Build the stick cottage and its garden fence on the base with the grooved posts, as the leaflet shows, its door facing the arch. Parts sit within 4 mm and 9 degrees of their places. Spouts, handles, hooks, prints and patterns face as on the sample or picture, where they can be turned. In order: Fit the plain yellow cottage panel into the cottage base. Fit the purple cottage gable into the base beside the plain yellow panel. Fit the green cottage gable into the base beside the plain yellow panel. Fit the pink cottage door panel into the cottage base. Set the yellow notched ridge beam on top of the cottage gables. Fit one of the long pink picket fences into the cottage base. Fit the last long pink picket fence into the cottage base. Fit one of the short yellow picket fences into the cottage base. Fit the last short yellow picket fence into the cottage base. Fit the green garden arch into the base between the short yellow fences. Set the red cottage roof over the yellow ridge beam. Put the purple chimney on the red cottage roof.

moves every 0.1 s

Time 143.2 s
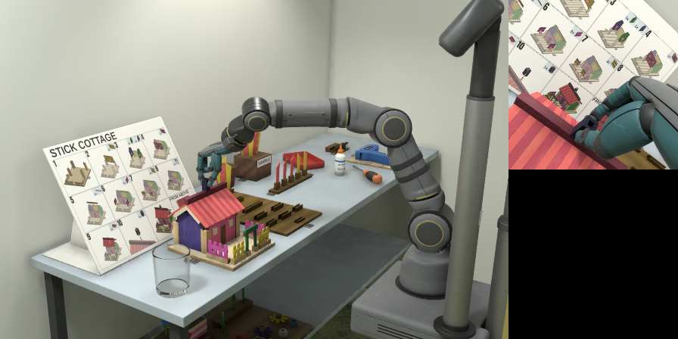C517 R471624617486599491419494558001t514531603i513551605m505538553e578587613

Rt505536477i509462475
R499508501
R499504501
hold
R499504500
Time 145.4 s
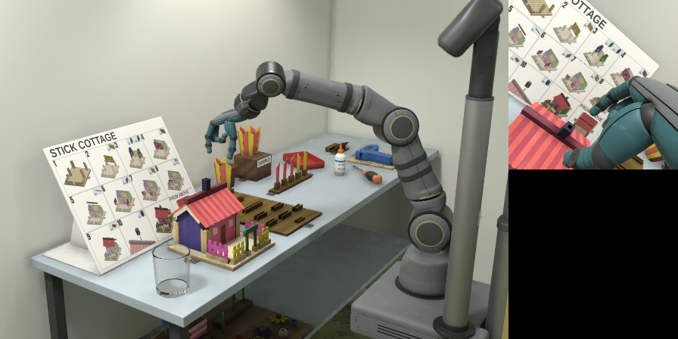C517 R481602610487599491419495558033t513508605i513570605m505537562e581586611

R523491485
R513496492
hold
hold
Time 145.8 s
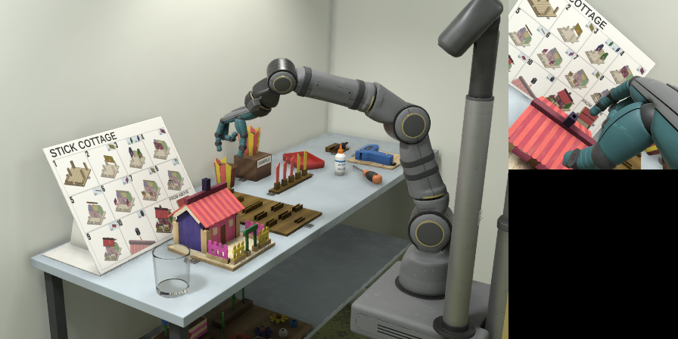C517 R485600607487599491419495558033t513508605i513570605m505537563e587584609

hold
hold
hold
R500500502
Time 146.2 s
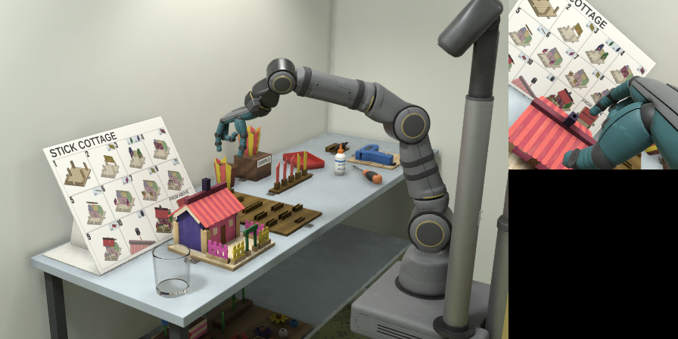C517 R485600607487599491419495558033t513508605i513570605m505537563e587584609

hold
hold
hold
hold
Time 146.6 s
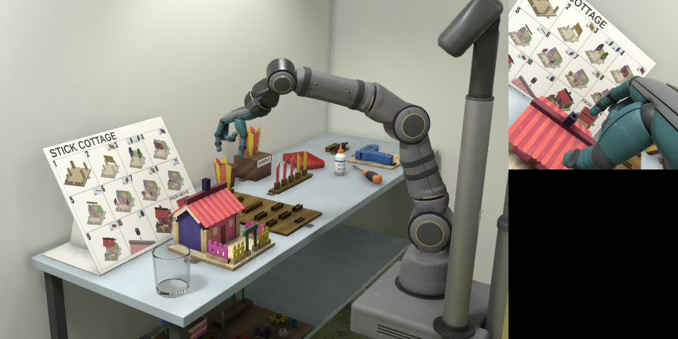C517 R485600607487599491419495558033t513508605i513570605m505537563e587584609

done
